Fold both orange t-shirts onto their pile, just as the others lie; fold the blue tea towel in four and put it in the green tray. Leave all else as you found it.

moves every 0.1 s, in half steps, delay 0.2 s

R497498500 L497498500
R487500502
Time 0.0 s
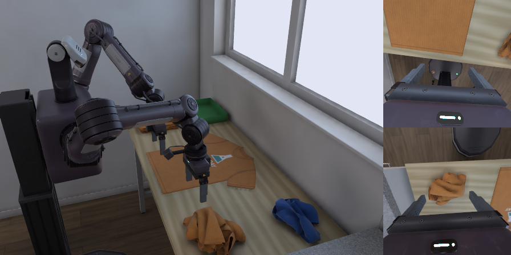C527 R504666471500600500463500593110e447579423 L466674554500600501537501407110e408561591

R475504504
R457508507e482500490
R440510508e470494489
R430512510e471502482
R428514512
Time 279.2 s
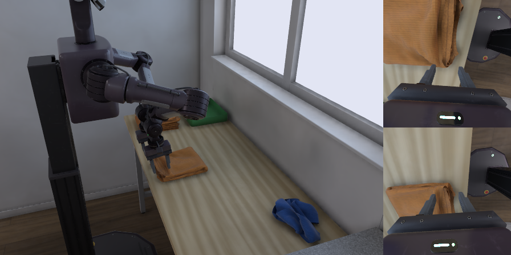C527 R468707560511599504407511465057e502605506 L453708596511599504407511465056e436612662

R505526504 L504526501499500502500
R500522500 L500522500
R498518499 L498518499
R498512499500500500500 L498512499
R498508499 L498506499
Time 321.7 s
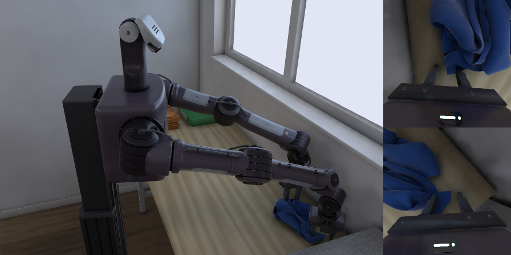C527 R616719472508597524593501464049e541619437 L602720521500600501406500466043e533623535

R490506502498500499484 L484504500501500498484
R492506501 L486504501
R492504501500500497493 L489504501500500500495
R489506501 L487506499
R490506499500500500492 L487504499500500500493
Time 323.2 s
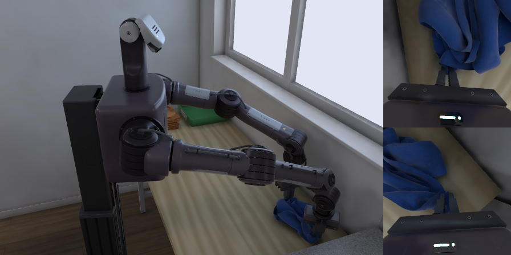C527 R612719474509597524593500464009e542616431 L598720520501600501406501466007e534620546

hold
R492498501500504500500 L492496501
R492488501499510502500 L492486501498502499500
R493472499499518502500 L493472502500502497495
R491460498499522502500 L492460506501502496500
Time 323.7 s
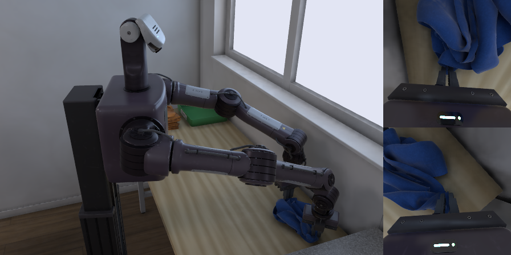C527 R612719474509597524592500462009e542616430 L597719520500600501406500466006e534620546

R488458495499524502500 L489458504501504496500
R490462494500524503500 L489462504501504496500
R491466495502528504500 L489466504500504494500
R488468495502534504500 L490468505500504494500
R486470495503536503500 L488468508501504496500
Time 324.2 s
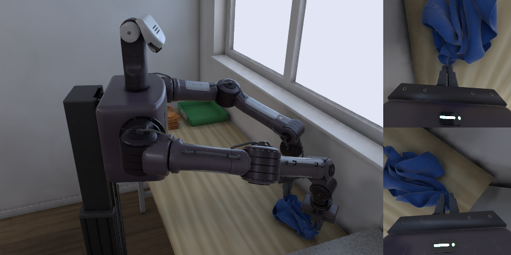C527 R610708473512597521580503440009e542609423 L596709521505600501405505469002e534612558

R484470494505536504500 L486468509501504496500
R483472493505536504500 L484470510501504496500
R483472493505536504500 L484472510500504494500
R480474493503536503500 L482474511500504494500
R478474491503536503500 L482474511500504494500
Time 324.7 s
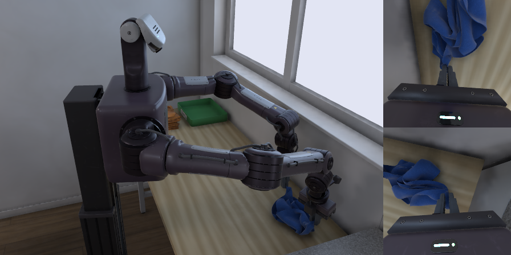C527 R607700472516597520555508417009e540606414 L593701523510599502404510473002e532607568

R478474491505534504500 L479474511501504496500
R480476490505534504500 L479474511501504496500
R478476489503536503500 L481474513501504496500
R477476490503536503500 L481476513500504494500
R477476493505536504500 L481476510500504494500
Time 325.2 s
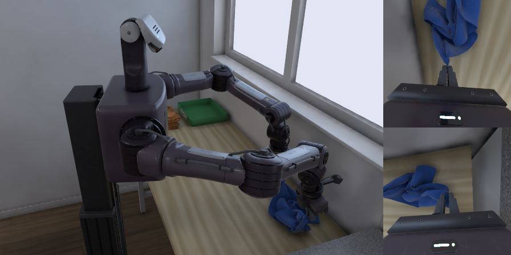C527 R602695469519597517527512404009e538605407 L588694526515599501404514477002e529604575

R478478491505536504500 L481476510501504496500e490484518
R478478491505536504500 L482476508501504496500e491482513
R478478491505536504500e495496488 L483478507500504494500
R478478491504536501500e493496486 L483478507501502496500
R480478493506536500500e492496485 L485478505501502496500e499490502
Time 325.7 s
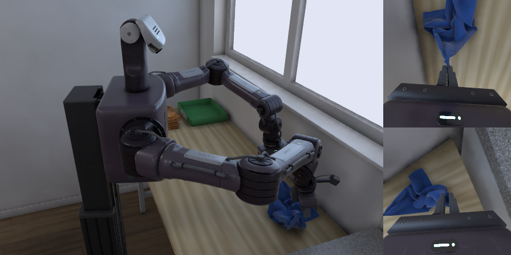C527 R596689467522597514492516402009e536605401 L584688528520598501404519480002e525600582

R478482491508534499500 L483480504501504496500e492498512
R481478491508534499500 L486478504501504496500
R480478493508536499500 L486478504501504496500
R478480494508536499500 L486478504501504496500
R478480491508534499500 L483480504502504494500
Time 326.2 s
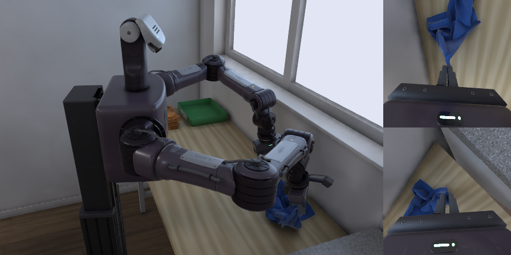C527 R591682464527595512457524413008e533604395 L580682530524597502404524484002e522597587

R480480493508534499500 L485480502502502494500
R478480491508536499500 L486480504501502496500
R480480493508536499500e495486493 L486480504501504496500e495498506
R480480493508534499500e494476495 L485480502500504494500e492484506
R480480493508534499500e495472496 L485480502500504494500e490478505
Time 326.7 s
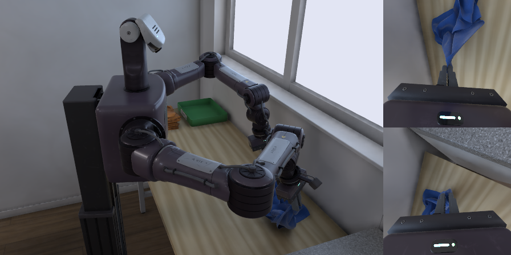C527 R585677462532594510431530435008e530603390 L577677531529596502405529487002e519595590

R478482491508536499500e496472499 L487480502501504496500e493478502
R478482491508536499500e497470500 L486482501501502496500e494484500
R478482491508536499500e497472500 L486484501501502496500e492490506
R478482491508536499500e497474503 L486484501502504494500
R477484493508534499500e498472506 L487482499502504494500
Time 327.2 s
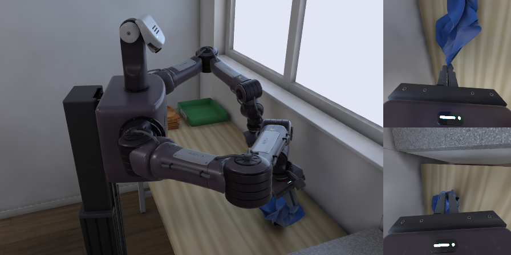C527 R581673460535593507415535461007e528596389 L574672531533595502406533490002e517590592

R478484494508534499500e498472506 L487484499501504496500
R483486495506528500500e499470510 L490486499501502496500
R487490497503520500500e501478508 L493490499
R493494496503510500500 L494496500
L496498499500502500500
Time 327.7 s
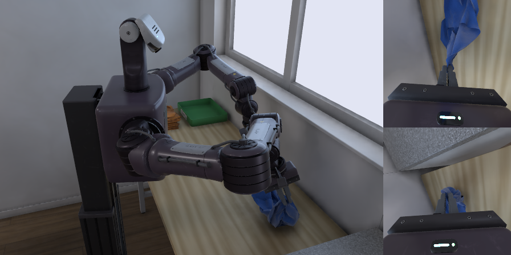C527 R576669459537593502408537492003e527587390 L571668531537593503407537493002e514588594

hold
hold
hold
hold
R499500502 L500500500
